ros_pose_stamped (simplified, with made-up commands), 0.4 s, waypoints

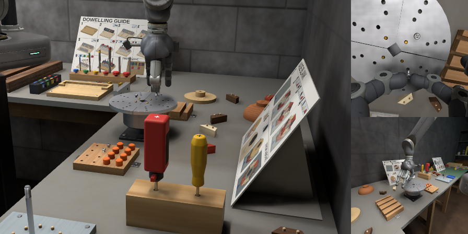R 457 319 143, -2 3 -100, -57 82 4, 3, tips 0 -15 158, 30 95 176, 0 11 160, -30 95 176. Camera 1241 -630 478, -57 76 -33, 80 61 3
pose: {position: {x: 0.4566, y: 0.3192, z: 0.1430}, orientation: {x: 0.299, y: -0.954, z: -0.016, w: 0.008}}
gripper: {position: 0.0027}
thumb: {thumb_x: 0.0000, thumb_y: -0.0154, thumb_z: 0.1583}
index: {index_x: 0.0303, index_y: 0.0951, index_z: 0.1759}
middle: {middle_x: 0.0000, middle_y: 0.0105, middle_z: 0.1603}
ring: {ring_x: -0.0303, ring_y: 0.0950, ring_z: 0.1760}

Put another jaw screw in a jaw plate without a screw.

pose: {position: {x: 0.4567, y: 0.3192, z: 0.1392}, orientation: {x: 0.299, y: -0.954, z: -0.017, w: 0.006}}
gripper: {position: 0.0000}
thumb: {thumb_x: 0.0000, thumb_y: -0.0084, thumb_z: 0.1541}
index: {index_x: 0.0303, index_y: 0.0947, index_z: 0.1761}
middle: {middle_x: 0.0000, middle_y: 0.0007, middle_z: 0.1550}
ring: {ring_x: -0.0303, ring_y: 0.0949, ring_z: 0.1760}
